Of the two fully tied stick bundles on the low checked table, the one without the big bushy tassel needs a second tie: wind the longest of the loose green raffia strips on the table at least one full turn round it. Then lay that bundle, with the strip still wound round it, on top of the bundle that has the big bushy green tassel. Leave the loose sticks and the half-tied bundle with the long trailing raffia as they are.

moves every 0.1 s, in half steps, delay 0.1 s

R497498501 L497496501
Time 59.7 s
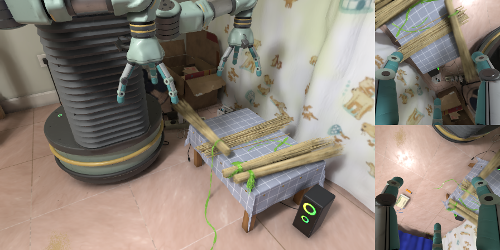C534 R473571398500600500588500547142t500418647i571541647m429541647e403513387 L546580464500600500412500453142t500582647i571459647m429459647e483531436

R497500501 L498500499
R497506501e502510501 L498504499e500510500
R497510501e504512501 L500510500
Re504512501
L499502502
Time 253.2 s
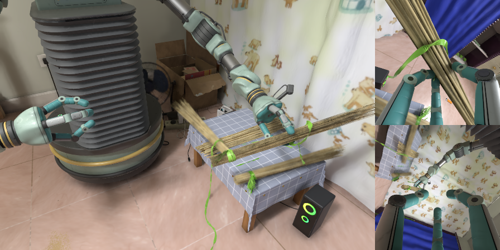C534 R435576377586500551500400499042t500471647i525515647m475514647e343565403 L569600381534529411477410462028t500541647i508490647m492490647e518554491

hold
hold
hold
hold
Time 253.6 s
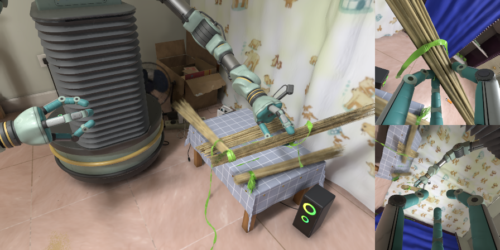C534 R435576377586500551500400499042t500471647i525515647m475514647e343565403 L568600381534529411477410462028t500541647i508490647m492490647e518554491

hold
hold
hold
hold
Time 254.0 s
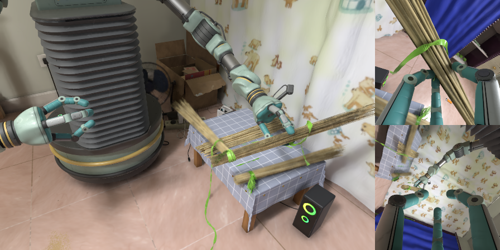C534 R435576377586500551500400499042t500471647i525515647m475514647e343565403 L568600381534529411477410462028t500541647i508490647m492490647e518554491

hold
hold
hold
hold
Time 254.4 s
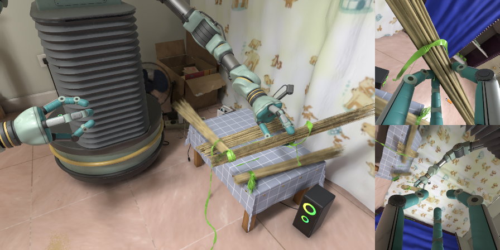C534 R435576377586500551500400499042t500471647i525515647m475514647e343565403 L568600381534529411477410462028t500541647i508490647m492490647e518554491

hold
hold
hold
hold
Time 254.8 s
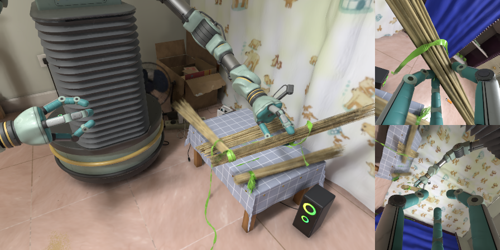C534 R435576377586500551500400499042t500471647i525515647m475514647e343565403 L568600381534529411477410462028t500541647i508490647m492490647e518554491

hold
hold
hold
hold
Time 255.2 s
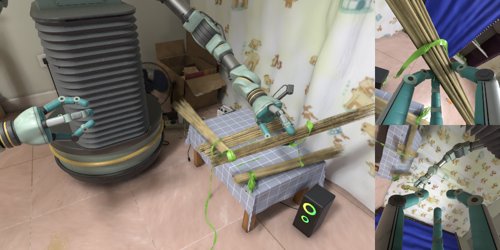C534 R435576377586500551500400499042t500471647i525515647m475514647e343565403 L568600381534529411477410462028t500541647i508490647m492490647e518554491

hold
hold
hold
hold
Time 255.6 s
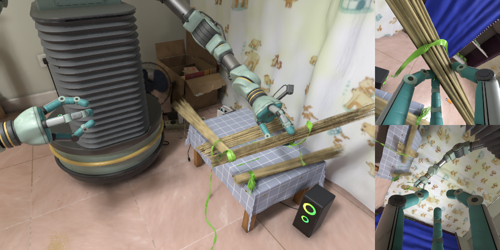C534 R435576377586500551500400499042t500471647i525515647m475514647e343565403 L568600381534529411477410462028t500541647i508490647m492490647e518554491

hold
hold
hold
hold
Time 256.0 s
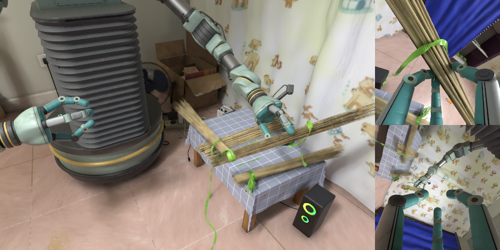C534 R435576377586500551500400499042t500471647i525515647m475514647e343565403 L568600381534529411477410462028t500541647i508490647m492490647e518554491

hold
hold
hold
hold
